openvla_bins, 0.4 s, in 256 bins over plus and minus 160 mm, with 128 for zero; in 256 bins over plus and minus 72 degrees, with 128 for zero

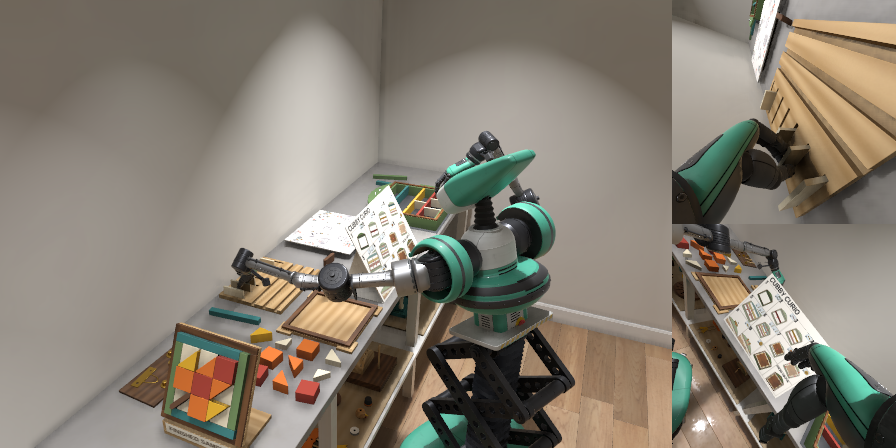R 430 -106 2023, 1 90 43, -100 1 1, 96, tips 15 -12 123, 21 106 124, 4 106 125, -13 107 122, -28 104 102. L -336 214 1989, -47 67 57, -42 40 -82, 3, tips 15 -37 125, 24 -55 126, 6 -55 126, -10 -40 58, -21 -40 53. Base. Camera 1089, 0 -90 -43

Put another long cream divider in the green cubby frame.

128 128 128 128 128 128 255 128 128 128 128 128 128 128 128 128 128 128 128 128 128 128 136 88 110 127 128 127 0 127 129 128 129 127 128 128 127 128 128 127 128 128 127 127 128 128 128
